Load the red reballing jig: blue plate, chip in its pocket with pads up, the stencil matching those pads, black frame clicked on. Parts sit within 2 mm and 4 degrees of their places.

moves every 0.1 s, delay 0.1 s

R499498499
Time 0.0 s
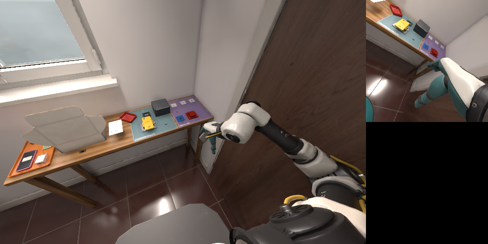C545 R530619336500600500469500595096t515488623i521606624m504606625r487607622l472604602e607590281

B503501500
R498499500 B511503500
B521506500
B530509500
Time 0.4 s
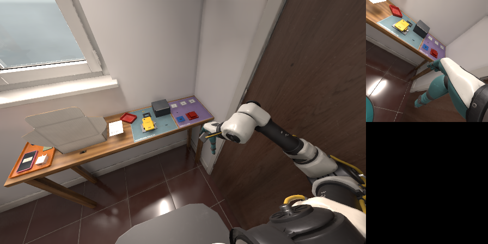C545 R529618336499600500469499595096t515488623i521606624m504606625r487607622l472604602e607590281

R496500504 B537511500
B542513499
B545514499
B545513500
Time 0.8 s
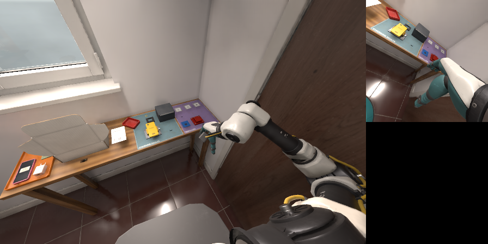C545 R529619336499600500469500595096t515488623i521606624m504606625r487607622l472604602e608591279

B541512500
B535511500
B527508500
B517505500
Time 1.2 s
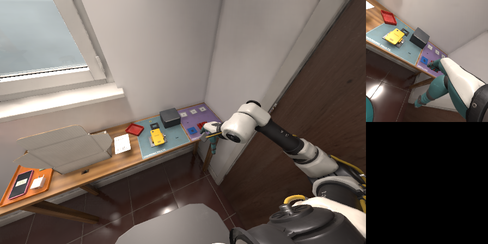C546 R530619335500600500469500595096t515488623i521606624m504606625r487607622l472604602e609590278

B507502500
hold
hold
hold
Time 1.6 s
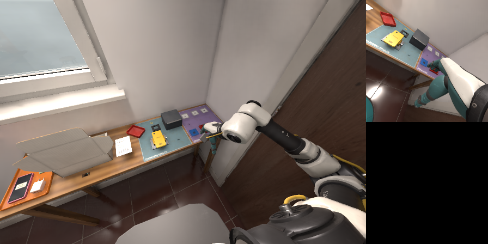C545 R530619335500600500469500595096t515488623i521606624m504606625r487607622l472604602e608589280

hold
hold
hold
hold
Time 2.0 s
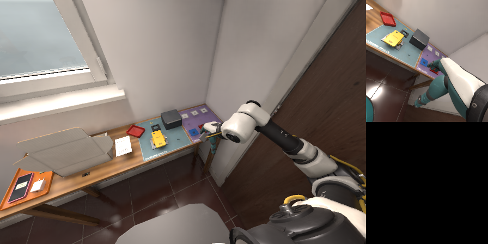C545 R530619336500600500469500595096t515488623i521606624m504606625r487607622l472604602e608590280

hold
hold
Rr500499500
Ri501500500m501500500r500480501l501492504
Ri502500500m502500500r501448487l503463506
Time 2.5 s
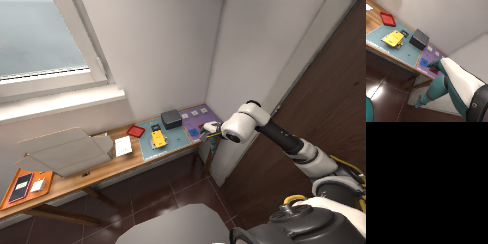C545 R530619336500600500469500595096t515488623i521606624m504606625r487606622l472604602e607590281

Rr502437457l507439486
Ri502500500r502457447l506446461
Rr502485460l505472455
Rr501498486l501495473
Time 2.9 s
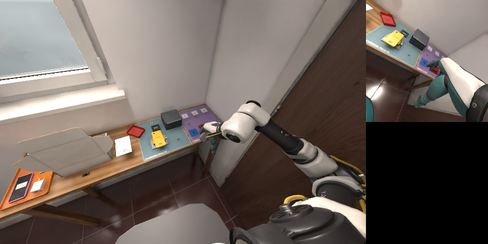C545 R530619336500600500469500595096t515488623i523605624m506606625r489541584l478544591e608590281

Rr500500498l500500491
Rr500500498
R497499499500500501500r500501497l500500498
R495499498499500502500
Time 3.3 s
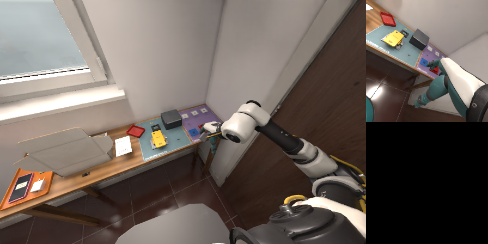C545 R530619336500600500469500595096t515488623i524605624m506606625r490540569l479538564e608590281

R492499496497501505500r500500498l501500498
R488499494495501508500l501500498
R484500493494501510500
R480499491493502513500l500500499
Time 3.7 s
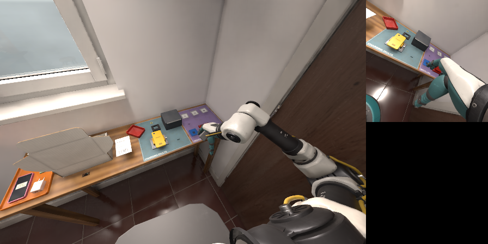C545 R527619334492600496469502595096t515488623i524605624m506606625r490540566l479539561e607591280

R477497489491503516500l500500499
R475495488489504519500
R472492488487505522500
R471488488485505523500
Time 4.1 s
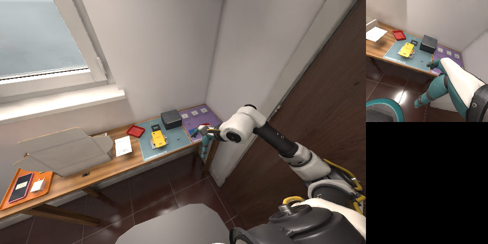C545 R517618330469594484472508596096t515488623i524605624m506606625r490540566l479539560e606595279

R471484489482507526500
R471480491480508528500
R473475494478510530500
R476471498476511531500
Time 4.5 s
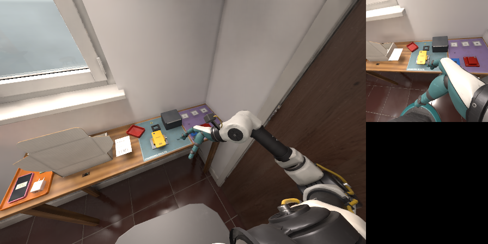C545 R503611324435569467476523594096t515488623i524605624m506606625r490540566l479539560e603600277

R481467503473512533500
R487465510470513534500
R494465517468515535500
R502466525465516536500
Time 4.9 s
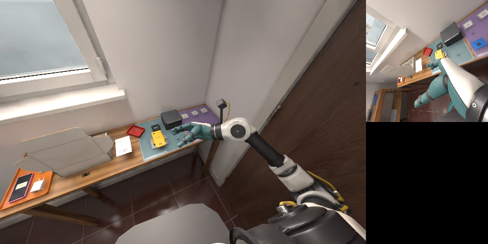C545 R495596326408516464476548585096t515488623i524605624m506606625r490540566l479539560e600607273

R512470534462517538500
R523475545457520541500
R533484554454521543500
R542496558453521544500
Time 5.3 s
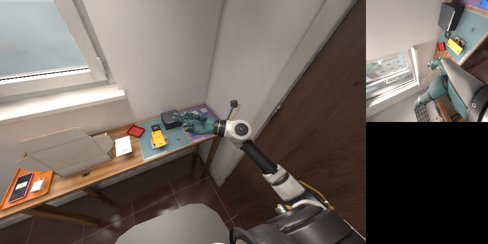C545 R500580342413451500460571557096t515488623i524605624m506606625r490540566l479539560e596614268

R549508557453521545500
R554519554454521548500
R555531549456521549500
R555545542457521550500
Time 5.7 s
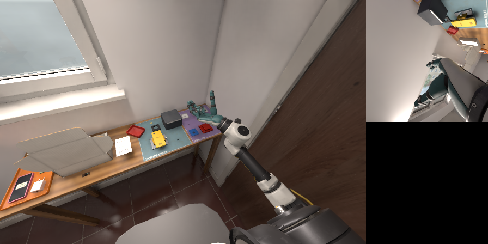C545 R523582369467431565425560526096t515488623i524605624m506606625r490540566l479539560e589620263

R551556533458522550500
R545562525461522549500
R535554520467522544500
R524540519474522537500
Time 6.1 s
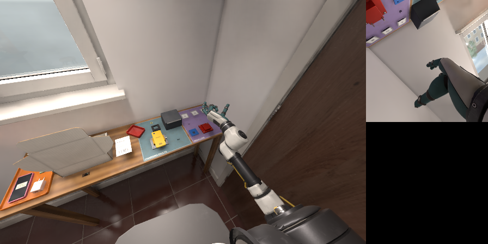C545 R549608386528483594405511530096t515488623i524605624m506606625r490540566l479539560e582626260

R514528518478520532500
R506521516480518529500
R499519512481516527500
R492519509481514526500
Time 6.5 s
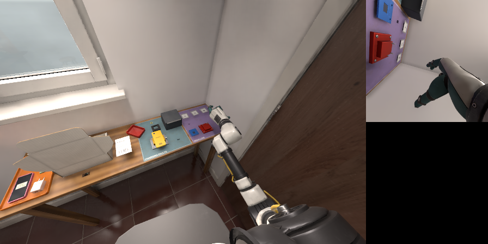C545 R557625393549536579421481558096t515488623i524605624m506606625r490540566l479539560e571630267

R486517505482512524500
R480515503482510523500
R476512500482508521500
R473509498482507519500
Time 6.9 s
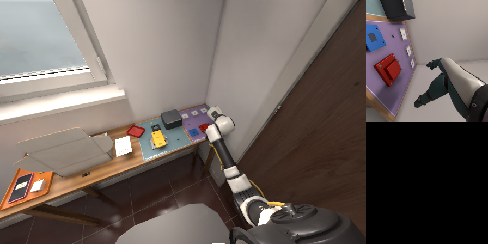C545 R552636395542572555442474577096t515488623i524605624m506606625r490540566l479539560e560630277

R472506496483505518500
R471504495485504516500
R472501493486503514500
R473499493486502512500
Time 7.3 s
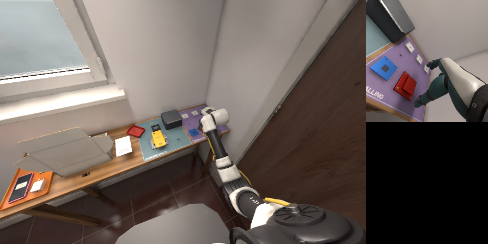C545 R539641393523592531455481587096t515488623i524605624m506606625r490540566l479539560e551628284

R475497493488501511500
R476496493489501509500
R480496493491501507500
R483495494492500506500
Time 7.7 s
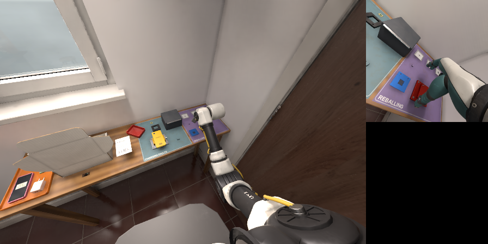C545 R528641390508599513460491591096t515488623i524605624m506606625r490540566l479539560e545626290

R487496494493500505500
R490496495495500504500
R493497496
R496497498499500501500
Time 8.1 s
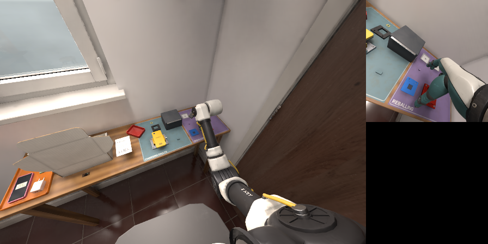C545 R522640387500600503460498592096t515488623i524605624m506606625r490540566l479539560e542624293

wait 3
R500498499
hold
R500497498
R499496498
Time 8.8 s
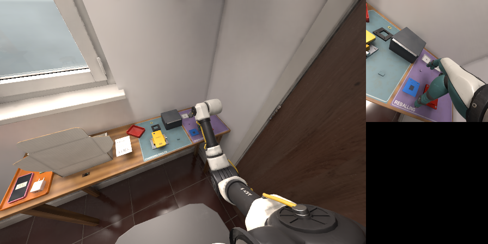C545 R521639387499600501460498592096t515488623i524605624m506606625r490540566l479539560e542624293

hold
hold
hold
R500507498t500509501i500488501m500491500
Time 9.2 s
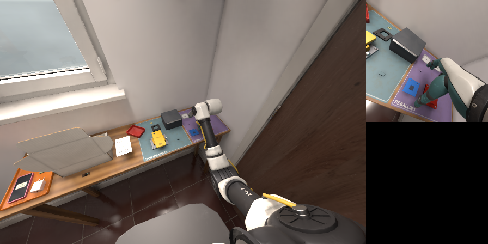C545 R521639387499600501460498592096t515488623i524605624m506606625r490540566l479539560e541624293

R500517496t500512501i500485501m500488500
R499525495t500513501i500487500m500488500
R499526495i500496500m500489500
R500521495t500506500i500497500m500495500
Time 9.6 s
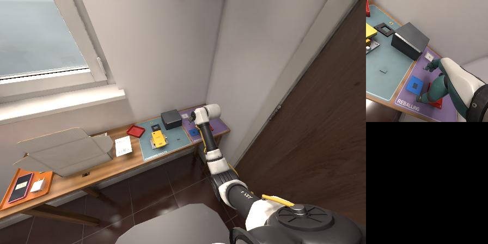C545 R521647386499600501460498592077t515500624i524590625m506594625r490540566l479539560e542626290

R500514496t500501500i500499500m501500500
R499506498501499499500t500509500i500494500m500498500r500500499l500501499
Rt500501500i500499500m500499500r500501500
R499498499500500500500t500509500i500496500m500494499r500500499
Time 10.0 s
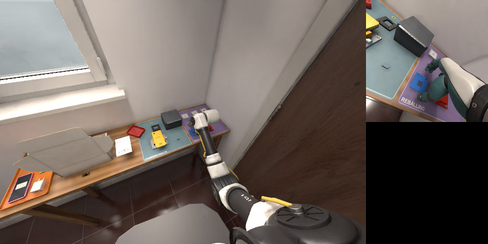C545 R521653385500600502459498591067t515507625i524587625m506590625r490540565l479539559e542628287

Rt500498500i500502500m500499500r500500501l500500501
hold
R500499499t500499500i500499500m500500501
R500506499i500498500m500498500
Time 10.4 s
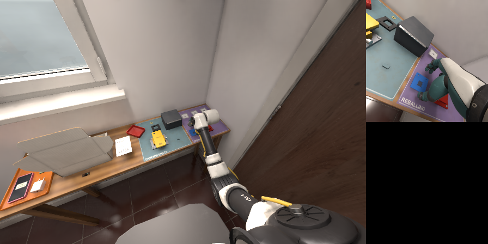C545 R521653385499600502460498592066t515507625i524588625m506588625r490540566l479539560e542628287

R500514499
R499515499
R499512499
R499507498
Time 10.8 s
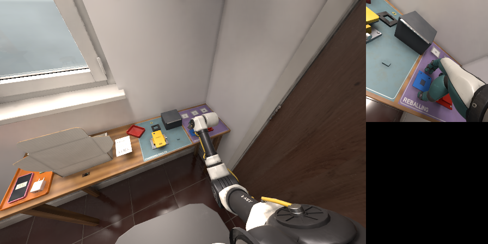C545 R521659385499600502460498591063t515508625i524585625m506586625r490540566l479539560e542628286

R499503499
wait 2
R500499498
R500498498
hold
R499498499
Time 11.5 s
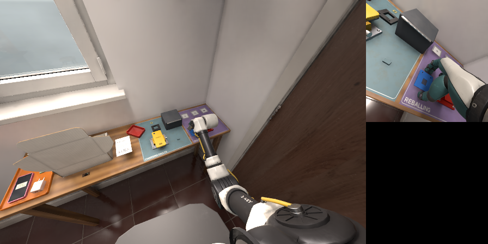C545 R521660385499600501460498592062t515508625i524585625m506586625r490540566l479539560e542629285

Rt500505500i500494500m500494500
Rt500511500i500488500m500488500
Rt500511500m500488500
Rt500502500i500499500m500499500l500500499
Rt500508499i499499499m500500499r500500498l500500498
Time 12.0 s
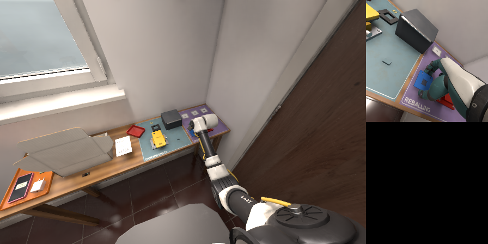C545 R521660385499600502460498592051t515513625i524578626m506578626r490540566l479539560e542629285

Rt501516498i499496499m500496498r500500497l501500497
Rt501517497i499493499m500493498
Rt501518497i499490499m500490498r500500497l501501497
Ri499489499r500500497
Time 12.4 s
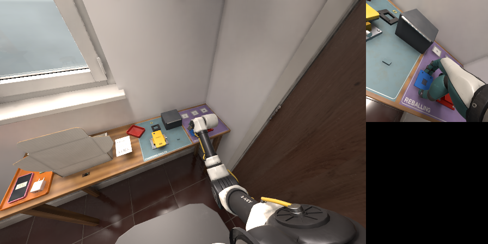C545 R521660385499600502460498592049t515515624i524579625m506579625r490540563l479539557e542629285

R500496499m500490498l500500498
R500493499r500500497l500500498
R500490499
R499487499r500501497l500501498
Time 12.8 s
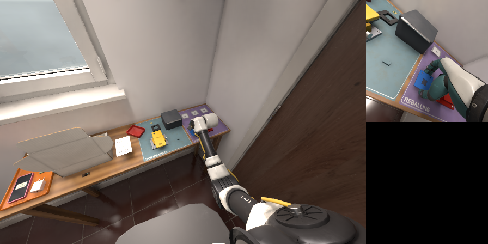C545 R521659385499600501460498592049t515515624i523578625m507579625r490540560l479540554e542629285

R499483499
R500480499r500501498l500501498
R500481499
R499484499
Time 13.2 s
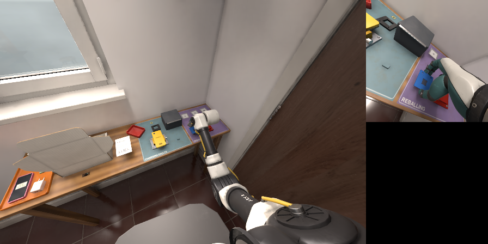C545 R521652385499600502460498592049t515515624i523578625m507579625r490541558l478541552e542628287

R499490499r499501499l500501499
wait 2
Rr500502499
hold
R505498501
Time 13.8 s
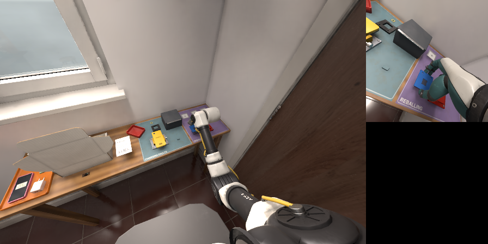C545 R521650385499600502460498591049t515515624i523578625m507579625r490543556l478542551e542627288

R513498506
R524497512500499500500
R535496517
R539497519500499501500
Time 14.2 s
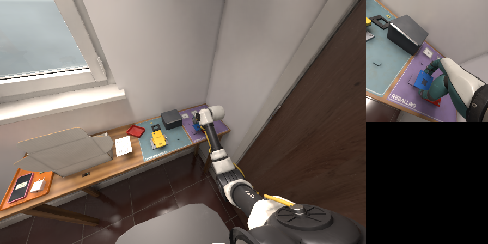C545 R528650389499600501459499591049t515515624i523578625m507579625r490543556l478542551e547626290

R536500517
R526504512500499500500
R515507507
R507506503
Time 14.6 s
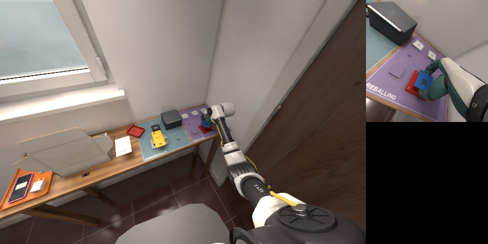C546 R542651395499600501458499591049t515515624i523578625m507579625r490543556l478542551e557620296

R501502500
hold
hold
hold
hold
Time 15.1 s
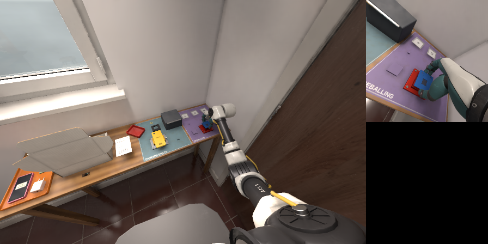C545 R543653396499600501458499591049t515515624i523578625m507579625r490543556l478542551e558619296

hold
hold
R498498499
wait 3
R500499499500501500500
R500500498501503500500
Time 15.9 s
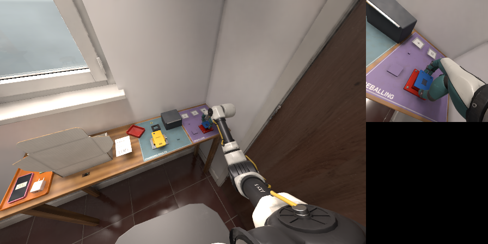C545 R543653396499600501458499591049t515515624i523578625m507579625r490543556l478542551e558619296

R499501498501503499500
hold
R499499499i500491499m499491498
R500499499
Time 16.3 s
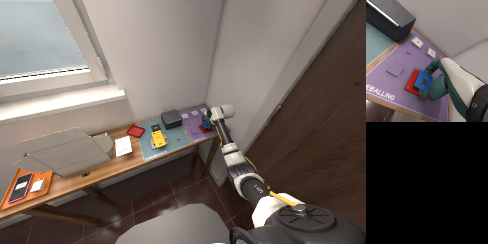C545 R542654396500600502461498592049t515515624i523578625m507579625r490543556l478542551e557620295

R500500499
R500500499
hold
R499500499
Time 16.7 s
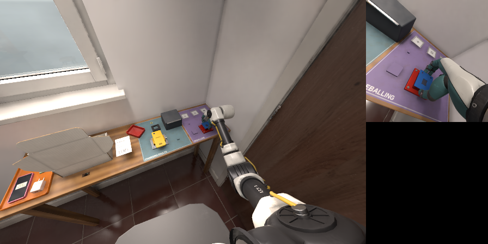C545 R543654396500600502461498592049t515515624i524578625m506579625r490543556l478542551e557620295

R499500499
R499501499
R500501499
R500502499
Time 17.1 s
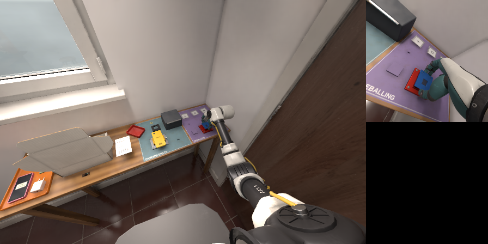C545 R543655396500600502461498592049t515514624i524578625m506578625r490543556l478542551e557620295

R499501499
R499500499
R499500499
hold
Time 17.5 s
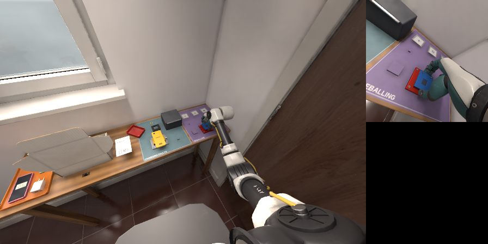C545 R543656396500600502461498592049t515514624i524578625m506578625r490543556l478542551e557621295

hold
hold
Rt501509499i500496499m500496499
Rt500501500i500500501m500499500
Rt500498500i500502500m500502500
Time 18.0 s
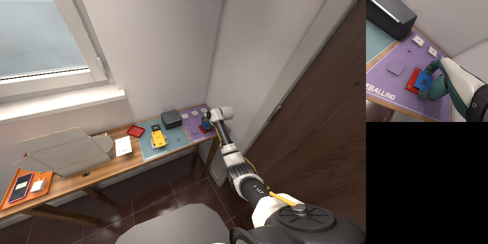C545 R542657396500600502461498592050t515514624i524578625m506579625r490543556l478542551e557621295

Rt500496500i500504500m500504500
Rt500495500i500506499m500506500r500499502l500499501
Rr500496504l501498505
Rt500498500r500499505l500498503
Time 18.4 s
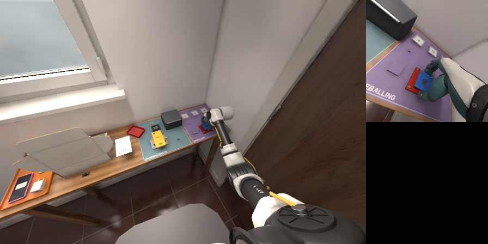C545 R542657396500600502461498592059t515509624i524583625m506583625r490543557l478542551e557621295

Rr500499503l501498505
Rt500501500r500501504l500499504
R500497499l501499504
R500495499r500501503
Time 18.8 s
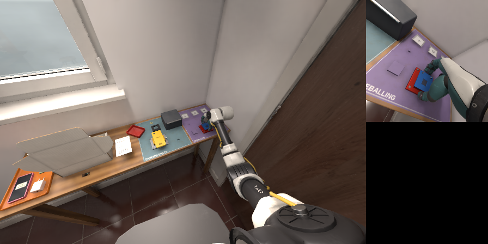C545 R542657396500600502461498592062t515508624i524585625m506585625r490541562l478539557e557621295

R500493499r500500502
R499487497l500500501
R498480494r500499501
R496472489r500499501
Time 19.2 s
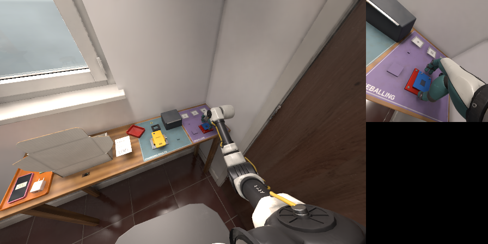C546 R542653395500600502461498592061t515509624i524585625m506585625r490541565l479539559e557620295

R493465481
R491462476
R490466476r500500501
R492471480
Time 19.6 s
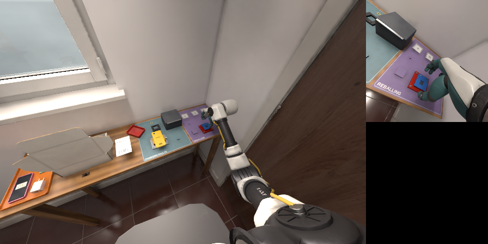C545 R540639388500600502461498592061t515509624i524585625m506585625r490540566l478539560e560621292

R494481486
R497489492
R498494496
hold
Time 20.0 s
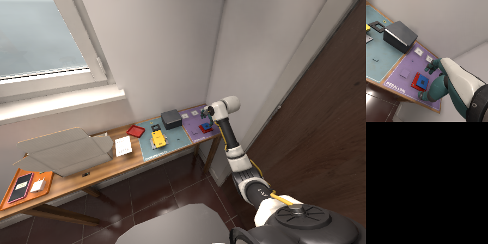C545 R538632383500600502461498592061t515509624i524585625m506585625r490540566l478539560e562622291

R499498499
hold
B502501504
B507503516
B515506533
